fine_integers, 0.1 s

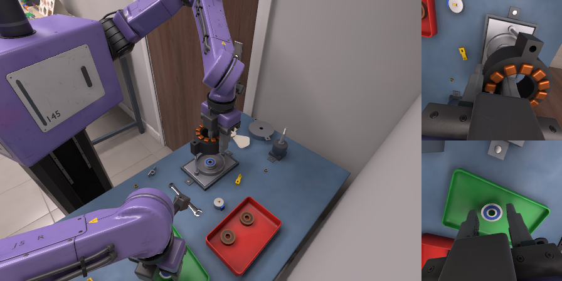R 503 -190 40, 0 1 -100, -99 -14 0, 46. L 493 119 130, -1 0 -100, -93 37 1, 28. Base. Camera 646 -289 544, -29 67 -68, 91 41 1
50251,-19016,3965,-23678,20566,78,4566,49271,11942,12957,17583,-25975,-85,2794,0,0,0

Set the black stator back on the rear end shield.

50178,-19065,3787,-23670,20581,32,4566,49149,11956,13398,17547,-25917,-258,0,2,0,-4
